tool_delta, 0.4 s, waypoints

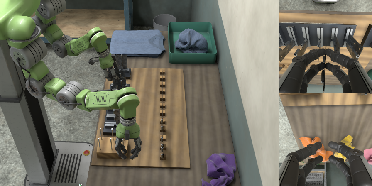R -62 1151 890, -1 97 -26, 100 0 -4, 13, tips 18 -15 146, 18 14 147, -18 15 147, -18 -14 147. L -149 1176 1402, 27 96 -1, 4 0 100, 0, tips 19 6 146, 18 -7 146, -18 -8 146, -18 7 146. Base. Camera 1369, -1 68 74, 100 2 0

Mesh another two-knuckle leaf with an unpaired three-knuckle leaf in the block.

R500500500500500500499t500501500i500500500m500499500r500500500 L543483537500501500501t500498499i500504498m500504498r500495498 B500500500
